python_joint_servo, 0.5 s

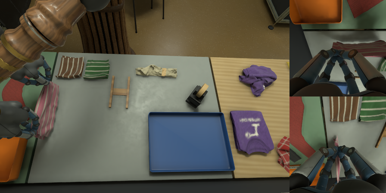R joints 49 73 -102 119 70 -85 28, 560 -141 154, 1 6 -100, 71 70 4, 0, tips 0 -10 180, 11 0 181, 1 10 181, -11 -2 180. L joints -5 88 -112 55 96 -71 106, 777 -143 154, 6 5 -100, -71 -70 -8, 4, tips 0 12 180, 10 3 180, 1 -12 180, -10 -4 179. Torso joints 428. Base. Camera 890 266 800, -37 7 -93, 1 100 7
right.servo_j([0.855, 1.282, -1.785, 2.081, 1.220, -1.478, 0.487])
right.gripper.move(0.000)
right.move_thumb(0.000, -0.010, 0.180)
right.move_index(0.011, 0.000, 0.181)
right.move_middle(0.001, 0.010, 0.181)
right.move_ring(-0.011, -0.002, 0.180)
left.servo_j([-0.095, 1.529, -1.959, 0.965, 1.682, -1.242, 1.843])
left.gripper.move(0.004)
left.move_thumb(0.000, 0.012, 0.180)
left.move_index(0.010, 0.003, 0.180)
left.move_middle(0.001, -0.012, 0.180)
left.move_ring(-0.010, -0.004, 0.179)
torso.move(0.428)
base.move(0.000, 0.000, 0.000)

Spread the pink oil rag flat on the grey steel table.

right.servo_j([0.776, 1.278, -1.803, 2.048, 1.192, -1.518, 0.544])
right.move_thumb(0.000, 0.018, 0.162)
right.move_index(-0.028, 0.000, 0.151)
right.move_middle(0.000, -0.029, 0.150)
right.move_ring(0.026, 0.000, 0.152)
left.servo_j([-0.031, 1.500, -1.927, 0.995, 1.697, -1.204, 1.804])
left.gripper.move(0.000)
left.move_thumb(0.000, -0.014, 0.162)
left.move_index(-0.027, 0.000, 0.152)
left.move_middle(0.000, 0.025, 0.152)
left.move_ring(0.025, 0.000, 0.153)
